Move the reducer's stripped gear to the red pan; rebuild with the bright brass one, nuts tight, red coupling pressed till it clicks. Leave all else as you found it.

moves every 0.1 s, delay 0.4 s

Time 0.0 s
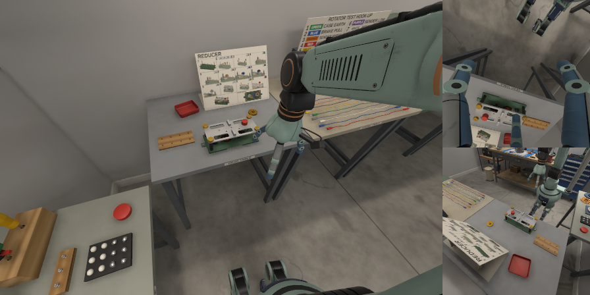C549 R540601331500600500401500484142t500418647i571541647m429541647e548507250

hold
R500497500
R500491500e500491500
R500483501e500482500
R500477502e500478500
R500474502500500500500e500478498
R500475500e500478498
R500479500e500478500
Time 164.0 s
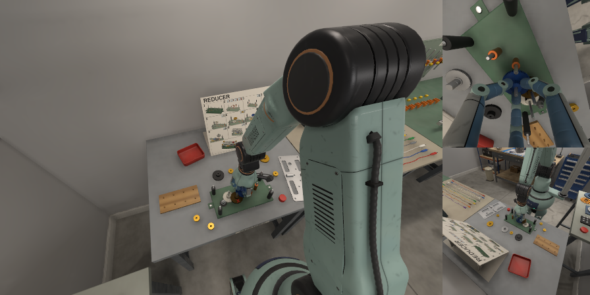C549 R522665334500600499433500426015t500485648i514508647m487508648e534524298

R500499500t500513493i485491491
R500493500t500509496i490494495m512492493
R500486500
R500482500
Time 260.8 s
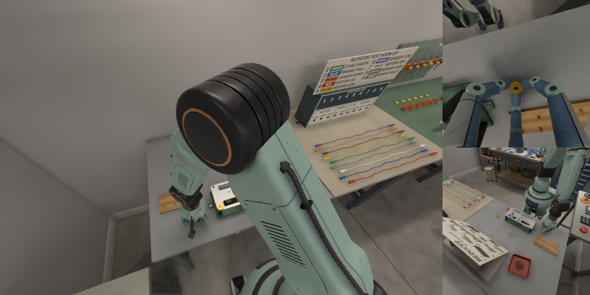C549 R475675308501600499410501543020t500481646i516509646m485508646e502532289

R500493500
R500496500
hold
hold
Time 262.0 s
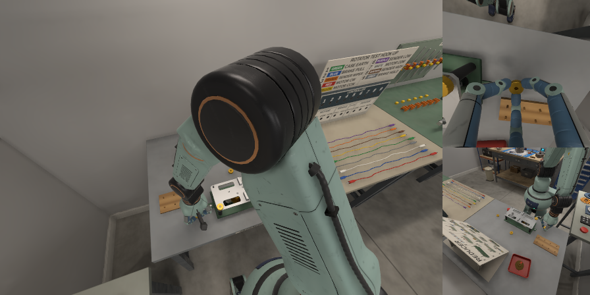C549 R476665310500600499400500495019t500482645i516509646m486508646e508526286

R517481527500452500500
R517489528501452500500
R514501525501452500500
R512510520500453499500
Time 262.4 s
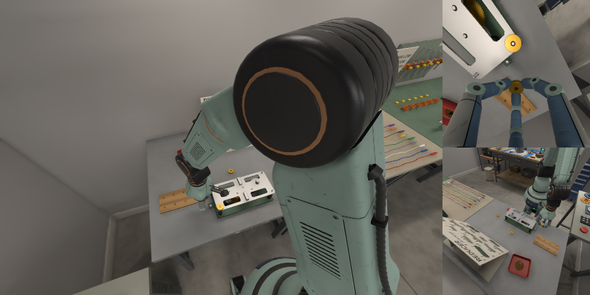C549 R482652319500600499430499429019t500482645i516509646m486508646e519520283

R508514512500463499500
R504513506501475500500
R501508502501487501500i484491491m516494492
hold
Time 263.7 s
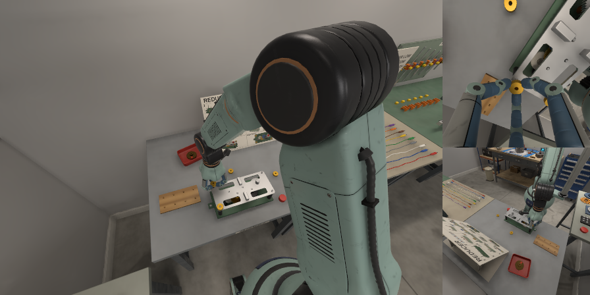C549 R491653334500600499536499407019t500482645i516509646m486509646e522522290

R500503500
hold
hold
hold
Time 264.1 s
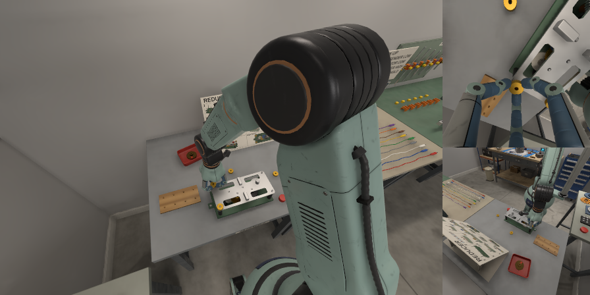C549 R491655334500600499536499407019t500482645i516509646m486509646e522523291

R501501500
R500502500
R500503500
R500503500500504500500
R501501500500525499500
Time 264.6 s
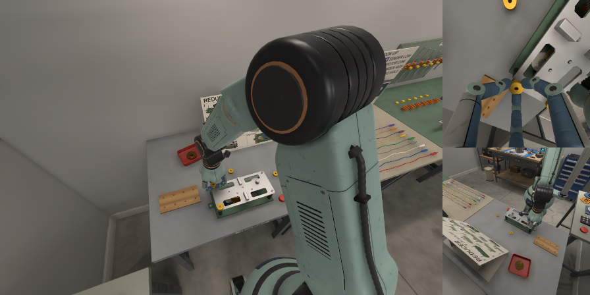C549 R491656334500600499536499407019t500482645i516509646m486509646e521523292

R501500500500547499500
R501500500500556500500
R501500500500559500500
R501500500500559500500
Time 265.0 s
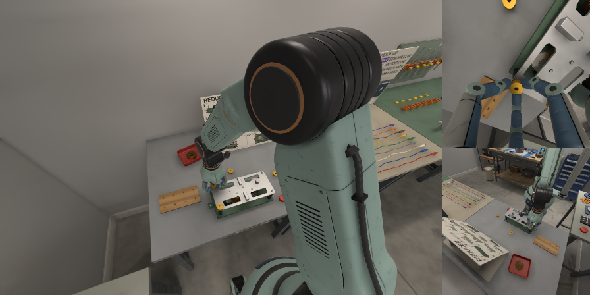C549 R491657334500600499534499406019t500482645i516509646m486509646e521524292

R501500500500559500500
R501500499500558499500
R501500499500558499500
R501500499500559500500i484492491m515492491
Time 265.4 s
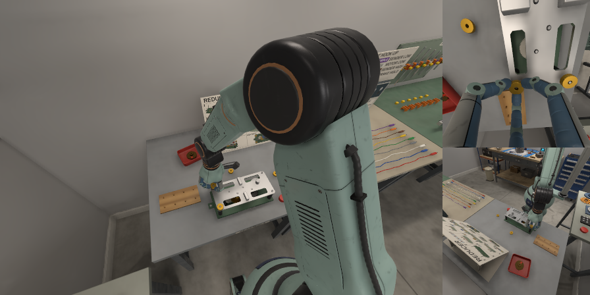C549 R491657334500600499457500410019t500482645i516509646m486509646e521524292

R501500499500558500500
R501500499500558500500
R500500499500558500500
R500499499500558500500
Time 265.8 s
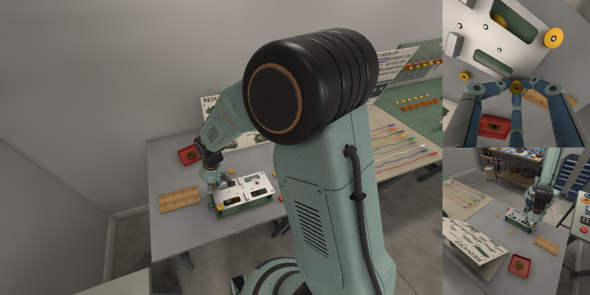C549 R491657334501600500403501477019t500482645i516509646m486509646e521524292

R500499499500559500500
R500500499500559500500
R500500499500558500500
R500499499500557500500
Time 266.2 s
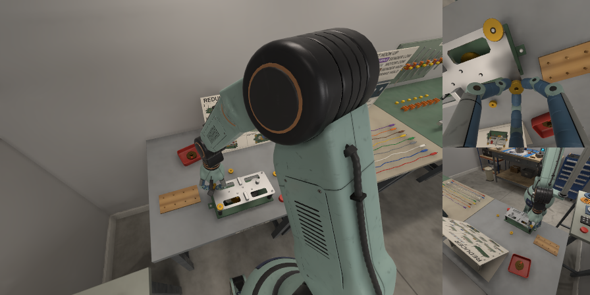C549 R491657334501600500421501561019t500482645i515509646m486509646e521524292

R500499500500558500500
R499500500500558500500
R499499500500559500500
R500499500500558500500
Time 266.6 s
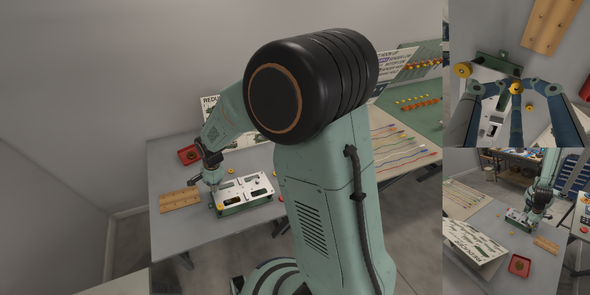C549 R491657334501600499498501600019t500482645i515509646m486509646e521524292

R500499500500558500500
R500499500500558500500
R500500500500558500500t501508496i487494494m511494494
R500499501500558499500t500503499i496498498m504498498
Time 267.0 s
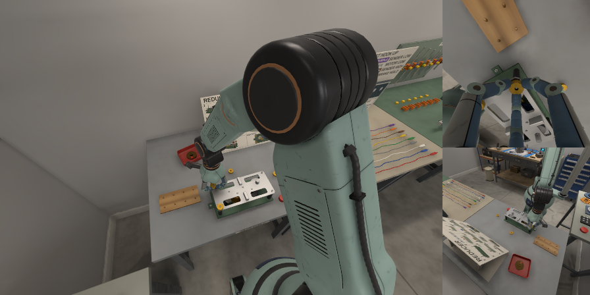C549 R491657334501600499576500565019t500482645i516509646m486509646e521524292

R500499501500550499500t500499500i501500500m499501500
R500500500501509500500t500497500i503502500m498502500
R500500500500465500500i502501500
R501500500500445500500
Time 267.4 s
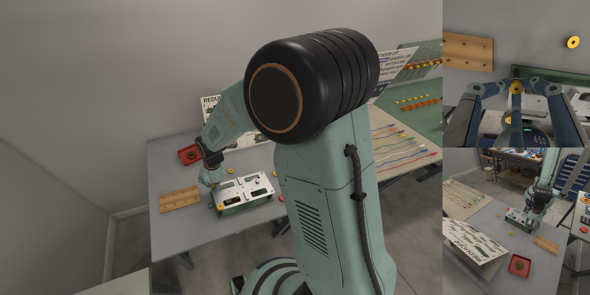C549 R491657334500600499598500482019t500482645i516509646m486508646e521524292

R500500500500441500500t500501500
R500500500500442500500t500501500i501501500m498501500
R500500500499441500500t500499500i502501500m497501500
R500500500499441500500
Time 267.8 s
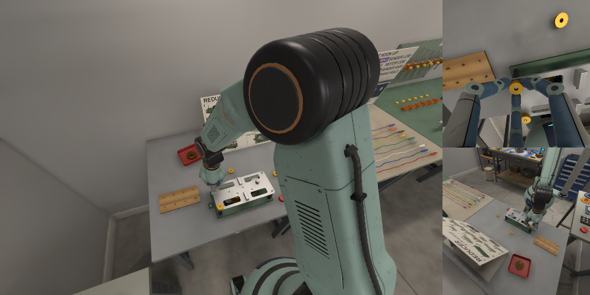C549 R491657334500600499594499466025t500479646i518510646m483510646e521524292

R500500500500441501500t500498501
R500500500500442501500i501500501
R500500500500442500500
R500500500500442500500
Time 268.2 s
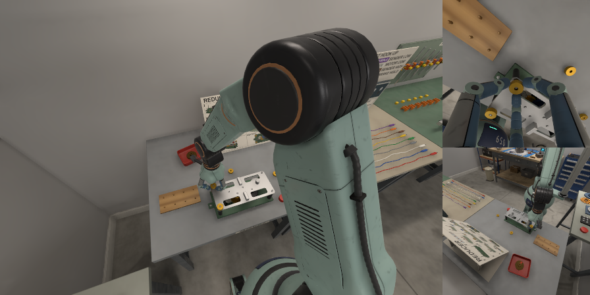C549 R491657334501600499585500553027t500479646i519511646m482511646e521524292

R500500500500441500500
R500500500500441500500
R500500500499441500500
R500500500499442500500
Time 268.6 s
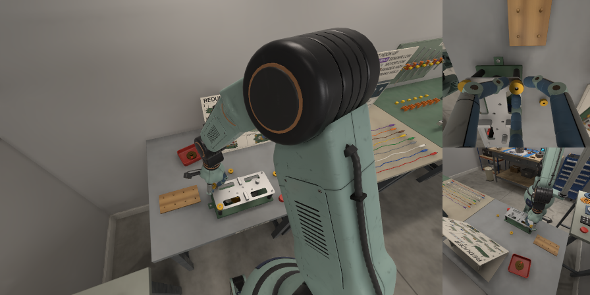C549 R491657334501600499512501599030t500477646i520512647m480511646e521524292

R500500500500442500500
R500500500500442500500
R500500500500442500500
R500500500500441500500
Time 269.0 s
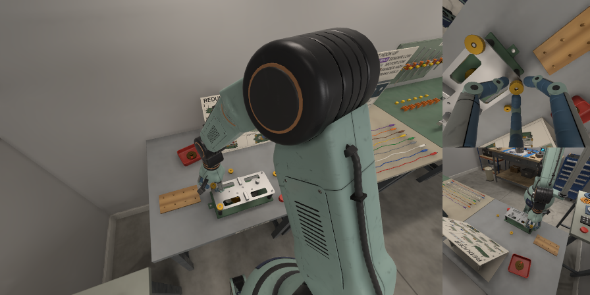C549 R491657334501600499430501571030t500477646i520511647m480511646e521524292

R500500500500441500500
R500500500500442500500
R500500500500442500500
R500500500499441500500
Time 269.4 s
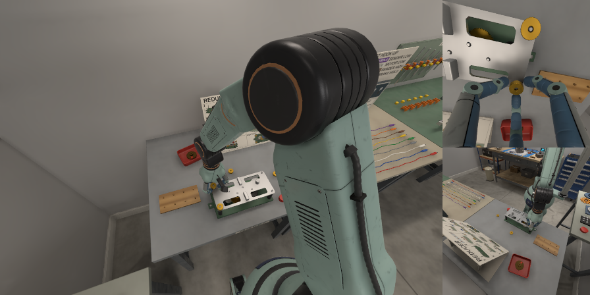C549 R491657334501600499400501490030t500477646i520511647m480511646e521524292

R500500500499442500500t500505500i495497500m503498501
R500500500500441501500
R500500500500445501500t500505500i495497499m504498500
R500500500500467500500t500499500i495497500m505497500
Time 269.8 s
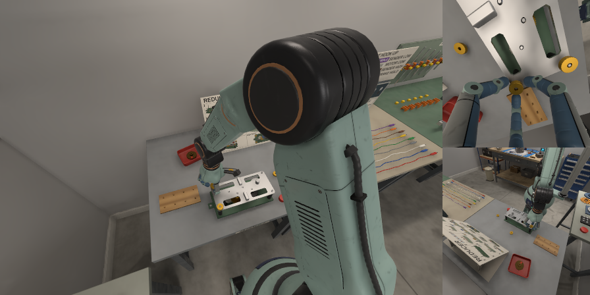C549 R491657334501600500445500416030t500477646i520511647m480511646e521524292

R500500500500489500500t500501499i498499499m503499499
Rt500507497i492495496m508496496
Rt500512495i487492492m514493492
R500500500500504500500t500510496i488493493m513494493
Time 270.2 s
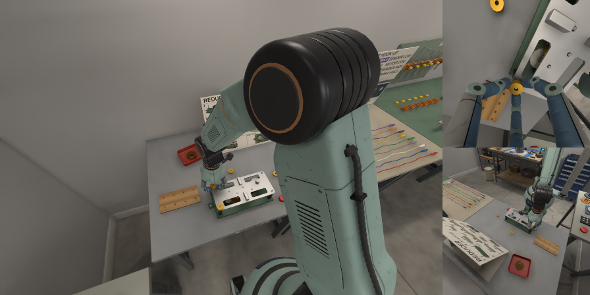C549 R491657334500600499534499406023t500481647i516509647m482510647e521524292

R500500500500525500500m512494494
R500500500500547500500
R501500500500556500500i487493493m512493494
R501500500500559499500t500510495i485492492m514492492
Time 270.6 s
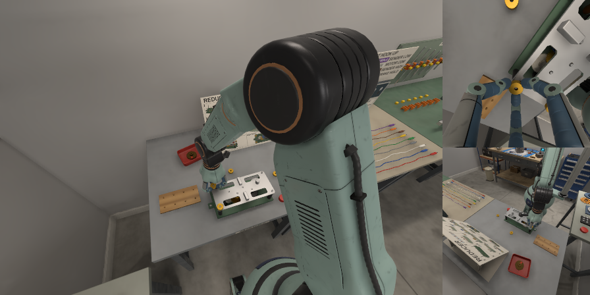C549 R491657334500600499538499407020t500482646i515509646m484508646e521524292

R500500500500559499500t500512495i484491492m515491492
R500500500500559500500i484490491m516491491
R501500500500559500500
R501500500500559500500t500512494
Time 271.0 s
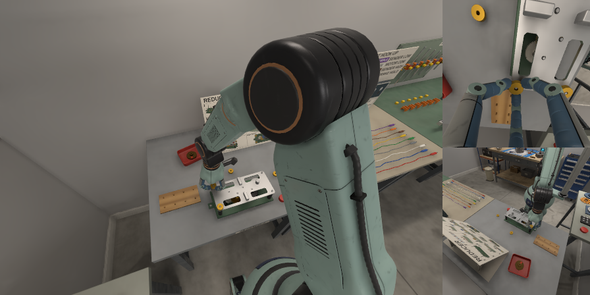C549 R491657334500600499481499402020t500482646i515509646m484509646e521524292

R500500499500559499500
R500500499500559499500
R501500500500558500500
R501499500500559500500
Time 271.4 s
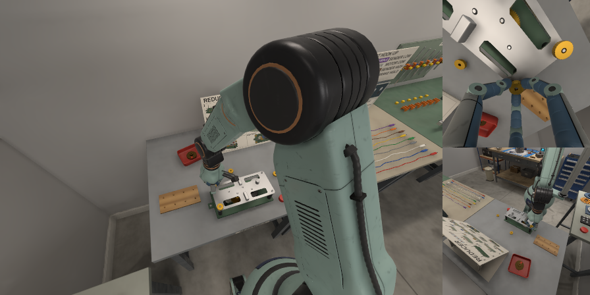C549 R491657334500600499411500454019t500483646i515509646m484509646e521524292

R500499499500558500500
R500500500500558500500i483491491
R500500500500559500500
R500499500500559500500
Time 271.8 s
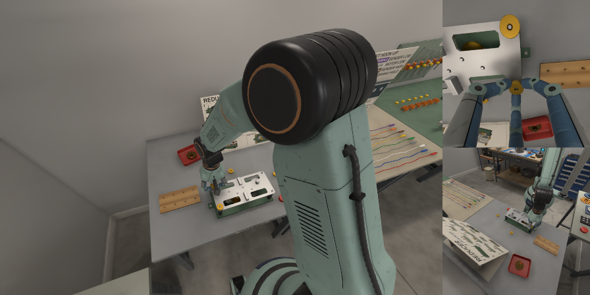C549 R492657334501600499414501551019t500483646i515509647m484509646e521524292

R500499500500558500500
R500500500500558499500
R500500500500559499500
R500500500501559500500
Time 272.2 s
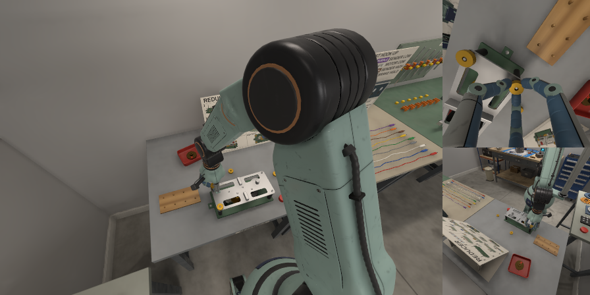C549 R491657334500600499485501599019t500483646i515509647m484509646e521524293

R500500500501558500500
R500499500500559500500
R500500500500559500500i482492490
R500500500500558500500t500509496i486494493m512493494
